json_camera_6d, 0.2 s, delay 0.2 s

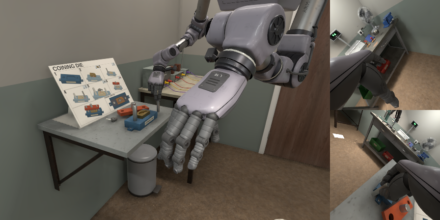R -33 -62 1025, -5 95 31, -17 30 -94, 7, tips 15 34 124, 21 56 125, 5 56 126, -11 40 61, -27 37 55. L 50 64 349, -4 93 36, 81 -18 56, 96, tips 15 12 123, 26 -105 124, 5 -106 125, -16 -106 122, -40 -102 103. Base. Camera 417, 4 -93 -36
{"right": {"position": [-0.033, -0.062, 1.025], "rotation": [0.985, 0.095, -0.143, -0.165, 0.301, -0.939], "gripper": 0.007, "thumb": [0.015, 0.034, 0.124], "index": [0.021, 0.056, 0.125], "middle": [0.005, 0.056, 0.126], "ring": [-0.011, 0.040, 0.061], "little": [-0.027, 0.037, 0.055]}, "left": {"position": [0.050, 0.064, 0.349], "rotation": [-0.585, -0.316, 0.747, 0.810, -0.183, 0.557], "gripper": 0.096, "thumb": [0.015, 0.012, 0.123], "index": [0.026, -0.105, 0.124], "middle": [0.005, -0.106, 0.125], "ring": [-0.016, -0.106, 0.122], "little": [-0.040, -0.102, 0.103]}, "base": [0.000, 0.000, 0.000]}

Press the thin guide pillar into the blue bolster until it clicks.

{"right": {"position": [-0.064, -0.090, 0.998], "rotation": [0.985, -0.024, 0.173, 0.172, 0.306, -0.936], "gripper": 0.000, "thumb": [0.019, 0.067, 0.109], "index": [0.020, 0.040, 0.118], "middle": [0.005, 0.038, 0.116], "ring": [-0.011, 0.041, 0.057], "little": [-0.027, 0.038, 0.052]}, "left": {"position": [0.049, 0.064, 0.349], "rotation": [-0.585, -0.316, 0.747, 0.810, -0.183, 0.557], "gripper": 0.096, "thumb": [0.015, 0.012, 0.123], "index": [0.026, -0.105, 0.124], "middle": [0.005, -0.106, 0.125], "ring": [-0.016, -0.106, 0.122], "little": [-0.040, -0.102, 0.103]}, "base": [0.000, 0.000, 0.000]}
